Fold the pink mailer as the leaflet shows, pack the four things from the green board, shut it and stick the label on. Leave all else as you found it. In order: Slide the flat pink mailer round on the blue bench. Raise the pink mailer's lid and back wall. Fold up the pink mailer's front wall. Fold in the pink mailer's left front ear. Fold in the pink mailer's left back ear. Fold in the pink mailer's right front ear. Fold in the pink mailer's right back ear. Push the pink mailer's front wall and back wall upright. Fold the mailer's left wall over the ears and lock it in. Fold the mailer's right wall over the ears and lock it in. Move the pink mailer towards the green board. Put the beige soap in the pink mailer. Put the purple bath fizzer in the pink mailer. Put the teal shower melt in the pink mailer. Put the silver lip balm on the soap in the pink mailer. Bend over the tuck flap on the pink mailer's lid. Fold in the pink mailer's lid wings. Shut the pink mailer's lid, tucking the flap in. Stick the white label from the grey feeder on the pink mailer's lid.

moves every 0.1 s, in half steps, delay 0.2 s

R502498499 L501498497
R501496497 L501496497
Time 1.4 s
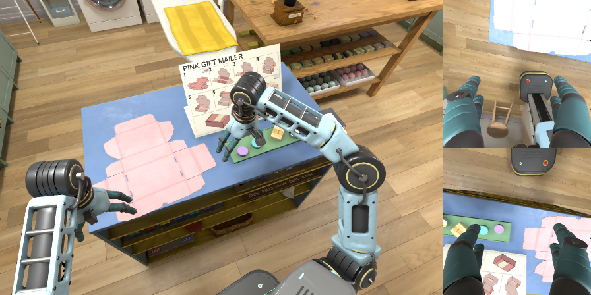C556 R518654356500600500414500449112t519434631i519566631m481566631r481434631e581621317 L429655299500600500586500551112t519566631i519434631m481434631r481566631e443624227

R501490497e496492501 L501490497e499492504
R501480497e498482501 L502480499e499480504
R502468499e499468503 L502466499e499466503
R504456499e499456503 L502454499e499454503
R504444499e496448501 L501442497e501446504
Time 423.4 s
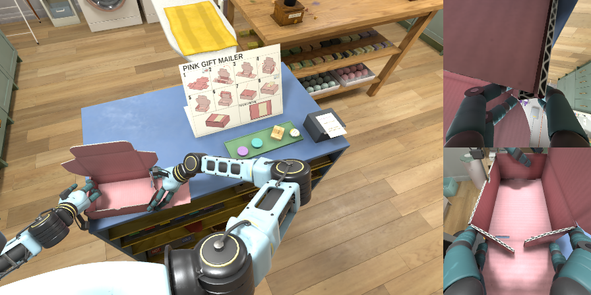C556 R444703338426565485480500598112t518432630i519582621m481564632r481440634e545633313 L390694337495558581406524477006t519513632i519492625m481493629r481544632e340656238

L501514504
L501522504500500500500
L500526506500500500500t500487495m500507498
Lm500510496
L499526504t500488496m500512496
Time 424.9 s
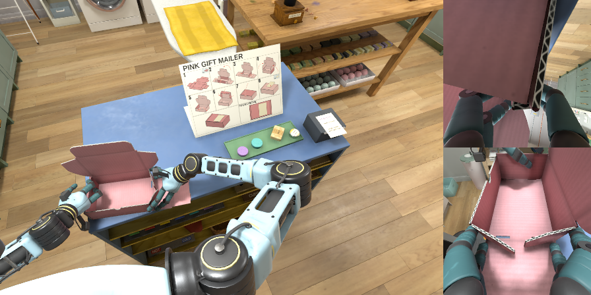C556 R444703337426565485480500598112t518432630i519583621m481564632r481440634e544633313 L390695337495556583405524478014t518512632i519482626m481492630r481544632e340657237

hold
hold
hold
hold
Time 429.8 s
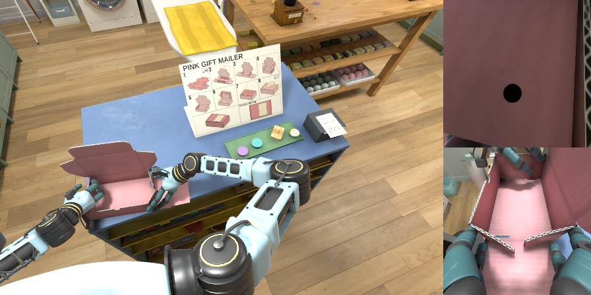C556 R443703338426565485480500598112t518432630i519582621m481564632r481440634e544633314 L392698339495558581406524477024t518534632i519494628m481487629r481544632e342659239

Lt500498499
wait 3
Lt500499500i500497501m500497500
L502492493t500496500i500479502m500494500r500489500
L502484487i500479502m500494500
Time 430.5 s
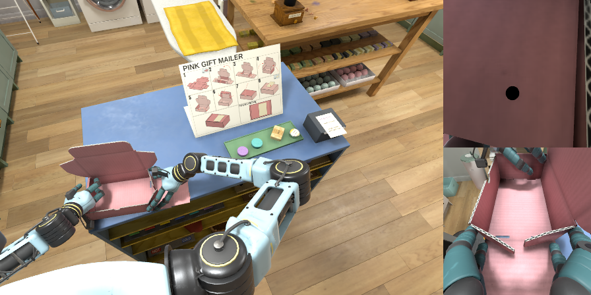C556 R443703338426565485480500598112t518432630i519582621m481564632r481440634e544633314 L392698339495558581406524477019t518530631i519495629m481480631r481544631e342659239

L500474481r500489500
L498470482r500489499
L498474486
Lr500494500
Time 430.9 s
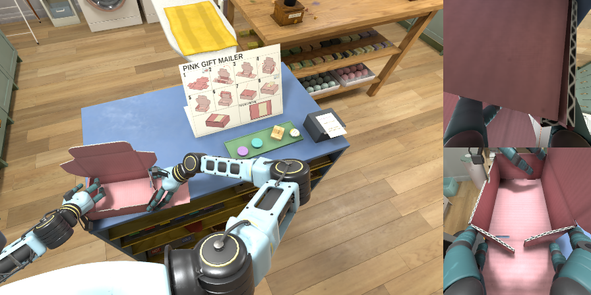C556 R443703338426565485480500598112t518432630i519582621m481564632r481440634e544633314 L392695337495558581406524477035t518527631i519476631m481475631r481534632e341658238

hold
Lr500498500
hold
hold
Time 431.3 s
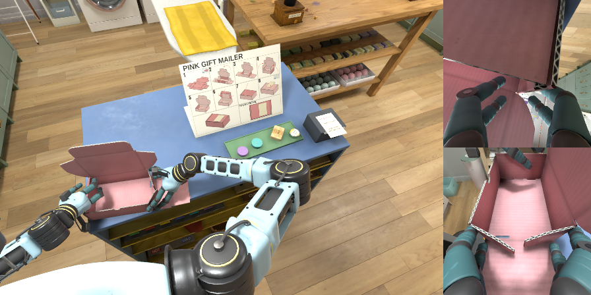C556 R443703338426565485480500598112t518432630i519582621m481564632r481440634e544633314 L392693335495558581406524477036t518527631i519474631m481474631r481526631e340657238

L492486501490506501500t500495500i500505500m500506500r500495500
L485472499480514502500
L480464498474518504500t500495500r500495500
L482464497472518505500t500495500i500505500m500506500r500495500
L489470497473516502500t500495500i500505500m500506500r500495500
L492478496473512502500t500495500i500505500m500506500r500495500
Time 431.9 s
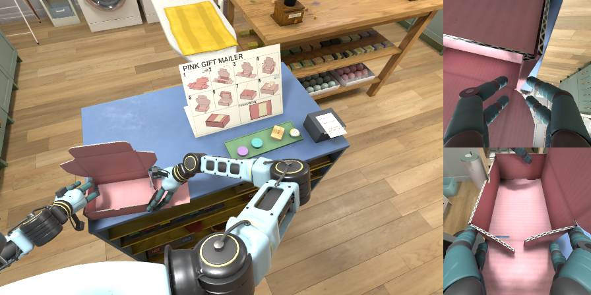C556 R443703338426565485480500598112t518432630i519582621m481564632r481440634e544633314 L390689335499565576404520481027t518521631i519479631m481479631r481522631e336651240

L494484496469508502500t500495500i500505500m500506500r500495500
L496490495463506504500t500495500i500505500m500506500r500495500
L501490496457506504500t500495500i500505500m500506500r500495500
L502492493451506504500t500495500i500505500m500506500r500495500
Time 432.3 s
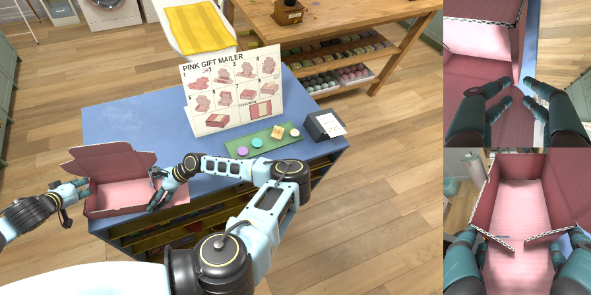C556 R443703338426565485480500598112t518432630i519582621m481564632r481440634e544633314 L388686335502574567403517484016t518516631i519484631m481485631r481517631e334648243

L504494492446506503500t500495500i500505500m500506500r500495500
L504496492444504504500t500495500i500505500m500506500r500495500
L506498492446504503500t500495500i500505500r500495500
L506498492449504504500t500496500i500505500r500495500
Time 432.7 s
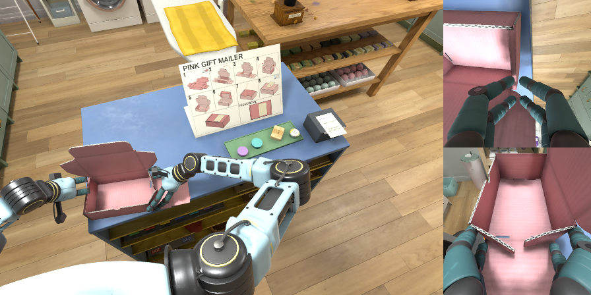C556 R443703338426565485480500598112t518432630i519582621m481564632r481440634e544633314 L388686333502590544402511483003t518509631i519490631m481493631r481511631e337647254

L506498492451504504500t500497499i500504499m500505498r500496499
L504500492455504504500t500488494i500517491m500518490r500482491
L504502494461502502500t500492496i500510495m500511494r500489495
L503506495470502504500t500496499i500505498m500506498r500494498
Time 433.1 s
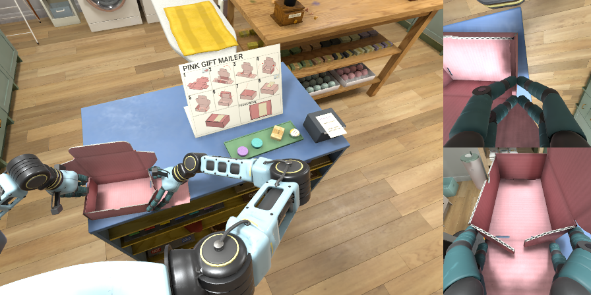C556 R443703338426565485480500598112t518432630i519582621m481564632r481440634e544633314 L389686332501598521402505483000t518506632i519493632m481494632r481508632e341646262

L503510497480500502500t500497499i500504498m500505498r500495498
L501514497t500498499
L502512499m500505497
Lr500495497
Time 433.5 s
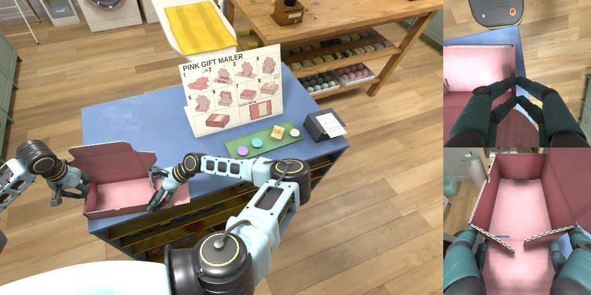C556 R443703338426565485480500598112t518432630i519582621m481564632r481440634e544633313 L389686330500600503401501484000t518505631i519493631m481495632r481508632e345645268

Li500504498
hold
hold
Lm500504498r500496498
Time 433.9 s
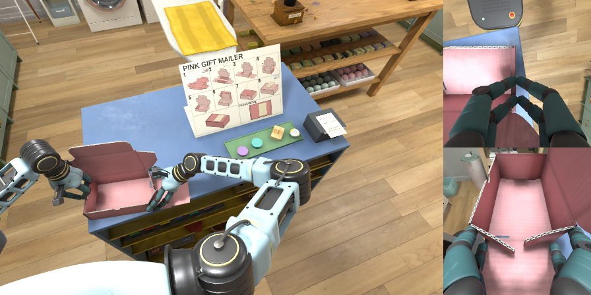C556 R443703338426565485480500598112t518432630i519582621m481564632r481440634e544633313 L389688330500600501401500484000t518506631i519493631m481495631r481508631e346646269

hold
L500506500
L502512499
L502516499
L502518499i500504498
L502520499
L502524499t500498499i500503499
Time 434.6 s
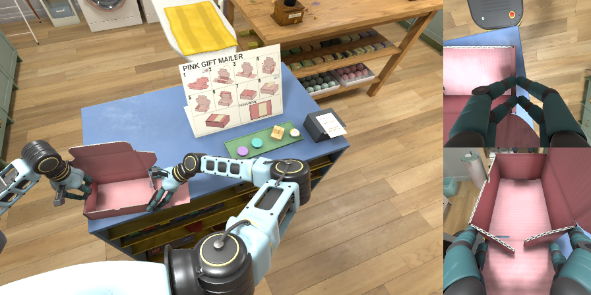C556 R443703338426565485480500598112t518432630i519582621m481564632r481440634e544633314 L390689330500600501401500484000t518506631i519493630m481495631r481508631e346646269

Li500502499r500496498
Li500501500m500502499
hold
Lt500498499r500495498
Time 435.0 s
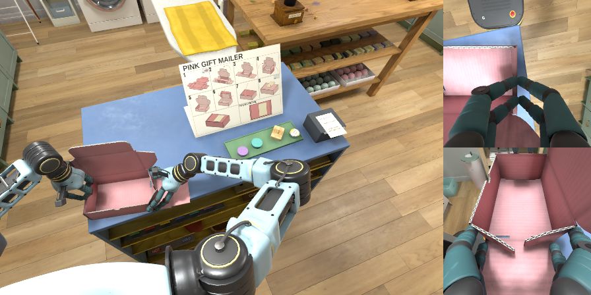C556 R443703338426565485480500598112t518432630i519582621m481564632r481440634e544633314 L390690331500600501401500484000t518507631i519495629m481497629r481509631e346646269

Li500500501
hold
Li500499501m500500501r500495498
L504516499m500499501r500495498
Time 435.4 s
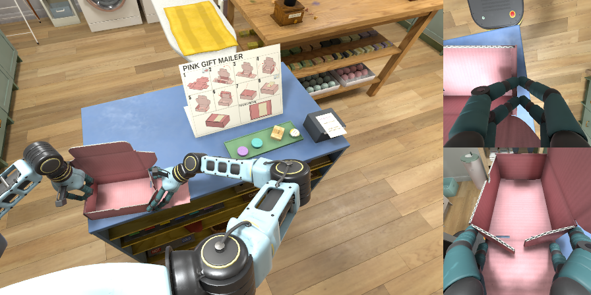C556 R443703338426565485480500598112t518432630i519582621m481564632r481440634e544633314 L390691331500600501401500483000t518508631i519497627m481498628r481510631e346647269

L506518500i500497502
L510522499r500495498
L515526499t500497498m500498501
L516526499
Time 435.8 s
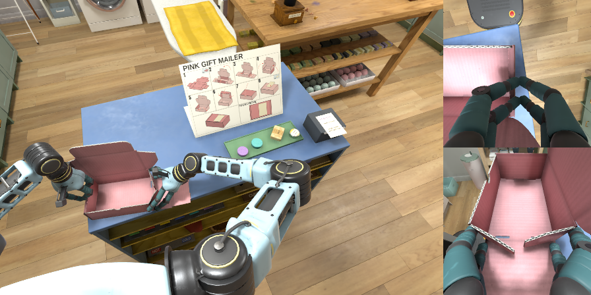C556 R444703338426565485480500598112t518432630i519582621m481564632r481440633e544633313 L389691331500600501401500483000t518509632i519498627m481499628r481511631e346647269

Rt501504501 L515526499t500497498m500496501
Rr500496498 Li500492503r500494497
Rm500499500 Lr500494497
Rt501507502i500495503m500493502r500502500 Li500490505m500492504
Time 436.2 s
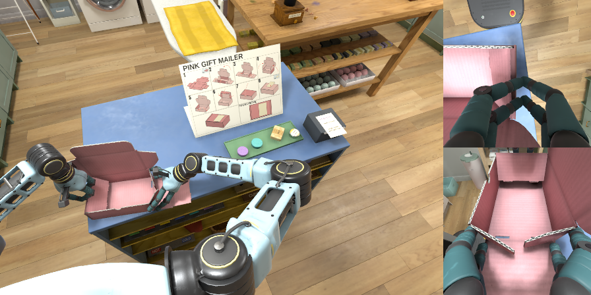C556 R444703338426565485480500598112t518432630i519582621m481564632r481440633e544633313 L391692331500600501401500483000t518512632i519502624m481503625r481513632e347647269

Rt501511504i500490505m500486504r500508502
Rt500515505i500485508m500479505r500515504 Lm500491505r500494498
Rt500512504i500488506m500483504r500512503 Lt500496499i500489506
Rt500509503i500491505m500488504r500507502 L506518498
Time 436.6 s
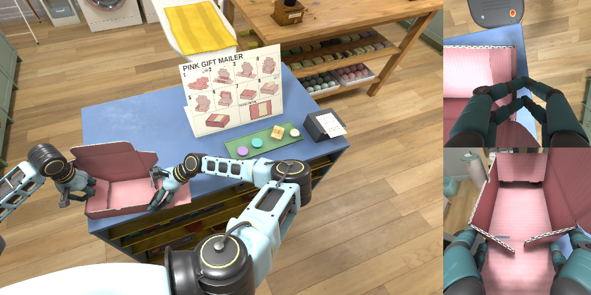C556 R444703338426565485480499598112t518433630i519582621m481563632r481441633e545633313 L391693331500600501401500483000t518512631i519503622m481504623r481513631e347647269

Rt501507503i500492505m500490503r500505502
Rt501505502i500494504m500493502r500502501
Rt501505502i500494503m500496501r500499500
Ri500494504m500494502r500502501 Lm500490505
Rt501507502i500493504m500492502r500505501 Lr500495498
hold
Rt501508503i500492505m500491503r500507502
Rt500507502i500493504m500492502r500505501 Li500489507
Rt500505502i500494503m500495501r500501500
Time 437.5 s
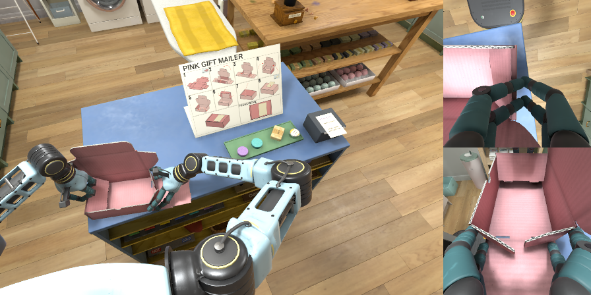C556 R444703338426566485480499598112t518433630i519582621m481561632r481441633e545633313 L391693331500600501401500483000t518512632i519503622m481504623r481513631e347647269

Rm500496501
Rt501504502i500495503m500498501r500498500 Li500488507
Rm500500501r500497500 Lt500497499
Rt501507503i500493504m500494502r500503501 L506512498t500499499i500486507m500488506r500498499
Rt500509503i500491504m500491502r500507501 L503500497t500507500i500478508m500478507r500506500
Rm500491502r500507501 L501488497t500517501i500469509m500468508r500516501
Rt500508502i500493504m500492502r500506501 L503478497t500519501i500467508m500466507r500518501
Rt501508503i500490506m500495502r500502501 L510470499t500512500i500467507m500466506r500513500
Rm500496502 L515470499t500504499i500470506m500469505r500505499
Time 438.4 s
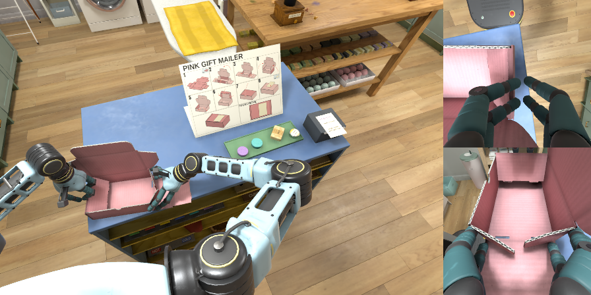C556 R444703338426566485480499598112t518432630i519581621m481561633r481441633e545632313 L390692331499600501401500483011t518522632i519495624m481496625r481521632e347647269

Rm500495502 L515474501t500499499i500484503m500483503r500500499
Rt500506502i500492504m500498500r500501500 L518478503t500498500i500500501m500499501r500498500
Rt500507503i500491505m500497501r500502501 L518486503t500498500i500506500m500507500r500498500
Ri500492504r500501500 L513494502t500498500i500507500r500498500
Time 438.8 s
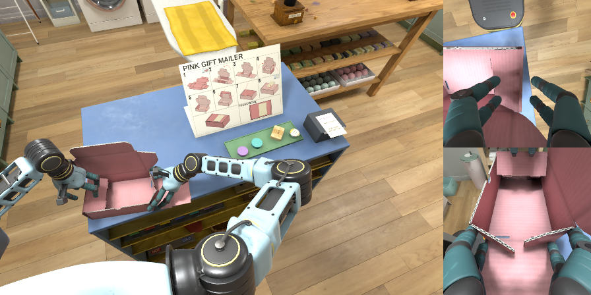C556 R444703338426565485480499598112t518433630i519581622m481561633r481440633e545633313 L393687331500600501401500484047t518529632i519466631m481465631r481529631e347646271

Rm500497501 L508498499i500505500m500505500r500498500
Rt500506502i500493504m500499500r500499500 Lt500498500m500503500
Rt500505502i500494504m500500499r500498500 Li500502500m500502500r500498500
Rt500504501i500495503m500501500r500497499 Lm500502500
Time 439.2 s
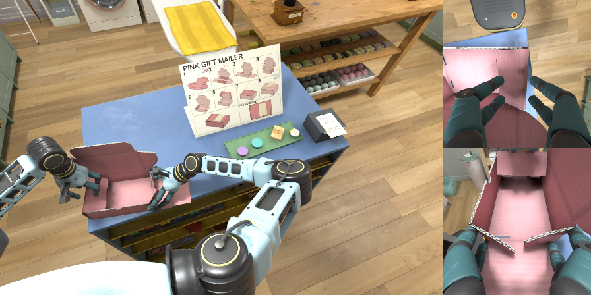C556 R444703338426565485480499598112t518433631i519581622m481561633r481441633e545633313 L394686331500600501401500484039t518527632i519472631m481472631r481527632e348646272

Ri500495503m500502500 Li500501500
Ri500496502r500496499 Lt500499499i500502500m500502500r500499499
Ri500495503m500501500r500498499
Rt501506502i500493504m500498500r500501500 L498502501i500501500r500499500
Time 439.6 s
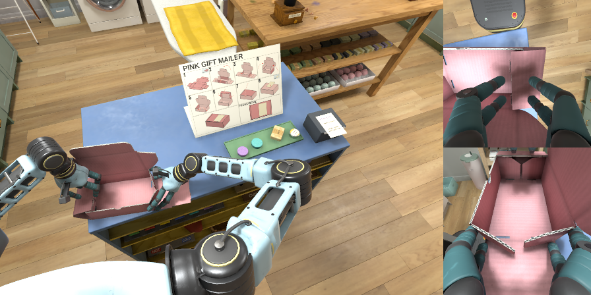C556 R444703338426565485480499598112t518433630i519581622m481562633r481440633e545633313 L394686331500600501401500484036t518526632i519474631m481474631r481526632e348646272

Rt501505502i500494504m500499500r500499500
Rt500504502i500495503m500501500r500497499 L498502501
hold
Rt500503502i500496503m500502500r500496499
Rt500506502i500493504m500498500r500499500
Rt500505502i500494503m500499500
